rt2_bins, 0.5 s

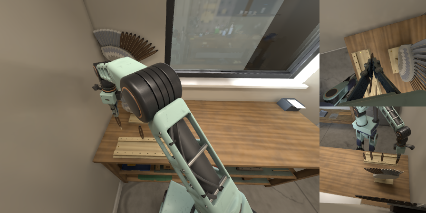R 279 586 248, -4 10 -99, 92 39 0, 2. Base. Head 24 45. Camera -6 169 737, 65 29 -71, 41 -91 0

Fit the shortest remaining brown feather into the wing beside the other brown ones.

0 189 67 131 176 134 149 255 128 128 128 128 128
